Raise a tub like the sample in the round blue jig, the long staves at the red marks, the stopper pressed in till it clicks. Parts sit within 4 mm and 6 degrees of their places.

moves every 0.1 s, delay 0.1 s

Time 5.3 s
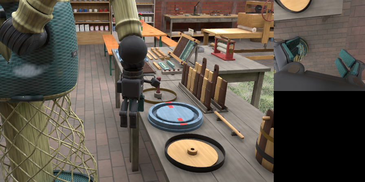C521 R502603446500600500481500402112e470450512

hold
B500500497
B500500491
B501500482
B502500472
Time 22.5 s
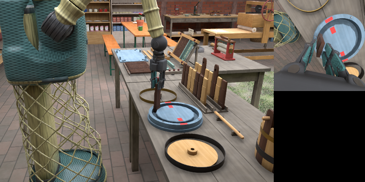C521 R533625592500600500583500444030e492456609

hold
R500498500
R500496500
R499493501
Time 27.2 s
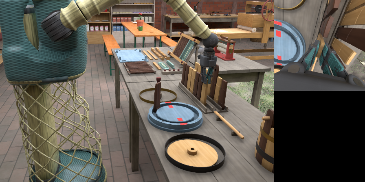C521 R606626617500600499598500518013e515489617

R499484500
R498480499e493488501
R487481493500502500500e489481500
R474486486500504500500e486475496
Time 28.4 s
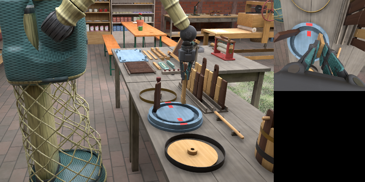C521 R568613595501600500600499500013e496460608

R448498470500507501500
R451499472499507501500
R455499477499507501500
R460500484500506501500e487488490
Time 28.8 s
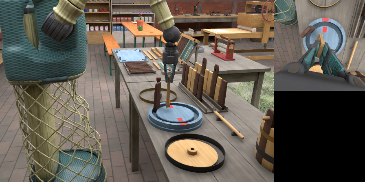C521 R545613582501600500599499490013e488450599

R468501493500506500500
R476503500500505500500
R486506503500503501500
R494507503
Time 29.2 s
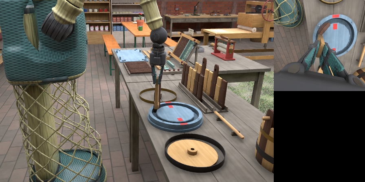C521 R530613579501600500598499481013e483446596

R498506501
hold
R500500500
hold
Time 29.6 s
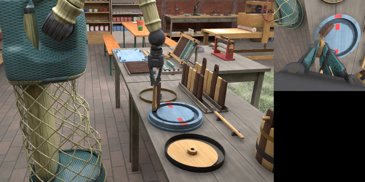C521 R529616579500600500598500480013e484447595

R500500501
hold
hold
hold
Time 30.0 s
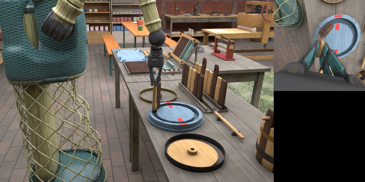C521 R529616579500600500598500480013e484448595

R501502503
R502505505
R501507504
R500508502
R499509502
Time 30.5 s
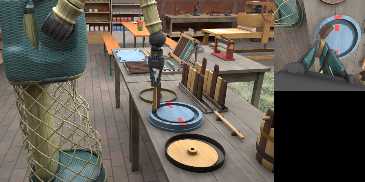C521 R529618581500600500598500480013e486449596

R499510501
R499511501
R500510501
R500507501
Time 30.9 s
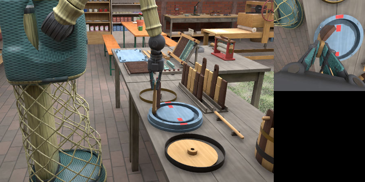C521 R529623581500600500598500480013e490452594

R499505501
hold
hold
hold
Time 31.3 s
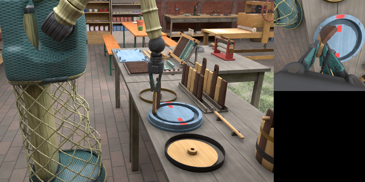C521 R529625581500600500598500480013e491454594

R500500500500500500517
hold
hold
hold
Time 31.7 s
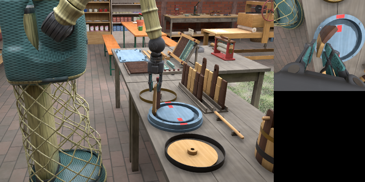C521 R529625581500600500598500480030e491454594

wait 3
R500499500
R500497500
R500493500
R499489501
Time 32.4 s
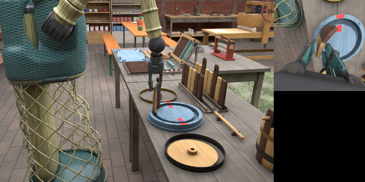C521 R529625581500600500598500480030e491453594

R499485501
R502482502
R512482508500498500500e490492517
R523485516500496500500e495498523
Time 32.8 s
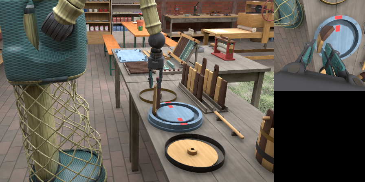C521 R529618581500600500598500480030e486449596

R533490524499495500500e502504523
R539494528500494500504e507509522
R545497530500493500500
R548499533500493500500
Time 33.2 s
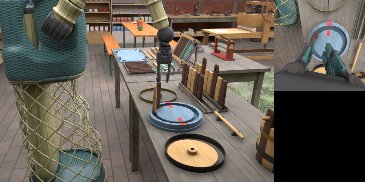C521 R543614591500600499599500487034e487450606

R550499535500492500500
R551498536501492499500e516520519
R551498535501492499500e516522519
R551498535500492499500
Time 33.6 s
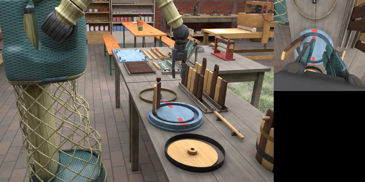C521 R565613605500600499600500499034e494459616

R551499535500493499500
R549499534500493499500
R544499531501493499500
R538500527501494499500e515525509
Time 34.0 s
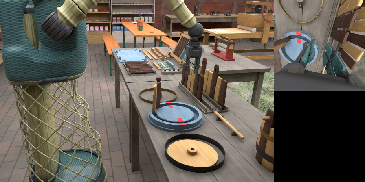C521 R587612620500600499599501510034e501470623

R531502521500495499500
R524503517500496499500
R515505510
R507507503
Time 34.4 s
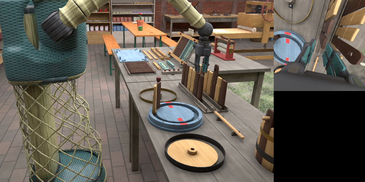C521 R601613630500600499598500518034e507480626

R502505500
R500502500
R499501500
hold
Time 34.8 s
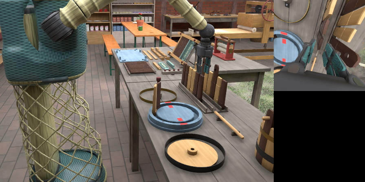C521 R603615631500600499598500518034e509483626

hold
hold
hold
R500509500
R501518500
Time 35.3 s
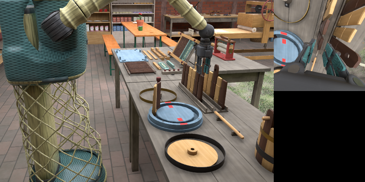C521 R603615631500600500598500518034e509483626

R501523500
R500520500
R499515500
R499507500
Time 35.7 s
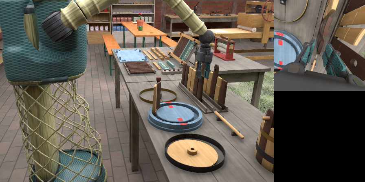C521 R604624631500600500598500518034e512488626

hold
R500501501
R500500501500500500466
hold
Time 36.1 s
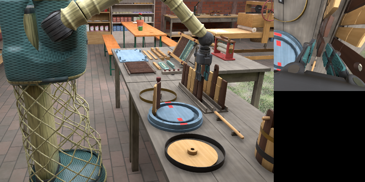C521 R604626631500600500598500518034e513489626

hold
hold
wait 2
R500498500
R500497500
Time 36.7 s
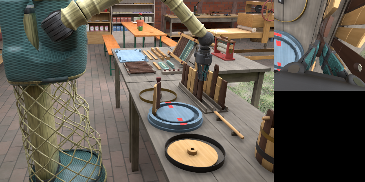C521 R604626631500600500598500518013e513489626

R500493500
R499490500e496494503
R499485500
R498482499
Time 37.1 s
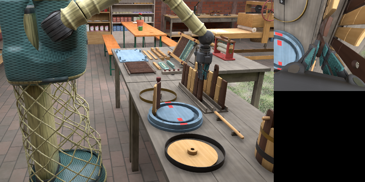C521 R604624631500600500598500518013e512488626

R491482491
R482485482
R474489474
R468493469e488475485
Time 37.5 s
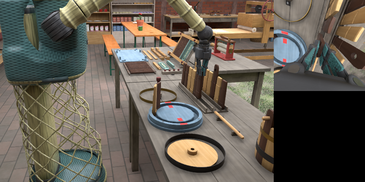C521 R600617627501600500598499518013e508480624

R464496465500499501500e487474482
R460496461e486473478
R457496458e485473475
R456496457e485475473
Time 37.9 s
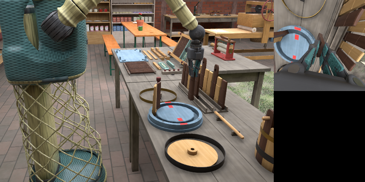C521 R584615612501600500598499519013e502468616

R456497457e485477472
R456498458
R456498458
R456498458
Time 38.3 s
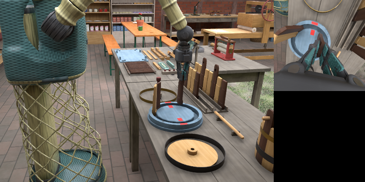C521 R564613594501600500598499519013e495458603

R458498459
R460498461e485486473
R462499467e486488479
R465500476
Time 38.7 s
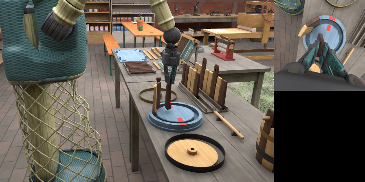C521 R545613576501600500598499519013e488450588

R470501485
R476503493
R486505498
R494507500500501500500
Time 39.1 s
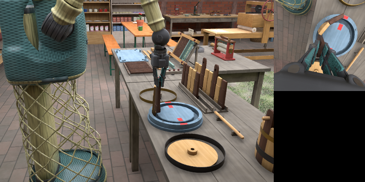C521 R532614568500600500598500519013e483447582

R498505500
R499502500
hold
hold
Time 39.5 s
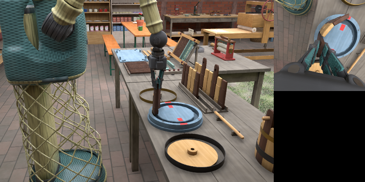C521 R530616568500600500598500518013e484448581

hold
hold
hold
R500503503
R501506505
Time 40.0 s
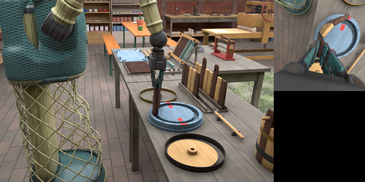C521 R530616568500600500598500518013e484448581

R501508505
R500508503
R499509501
R498509501
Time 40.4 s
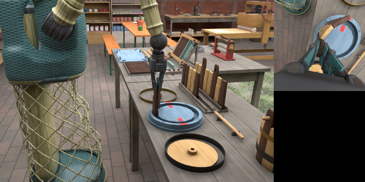C521 R530619570500600500598500518013e487450582

R498510501
R499511501
R500508501
R500504500
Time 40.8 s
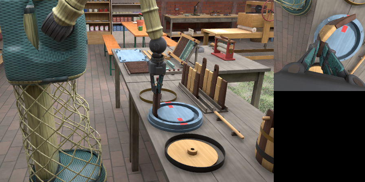C521 R530624570500600500598500518013e490453580

hold
hold
hold
R500502501500500501517
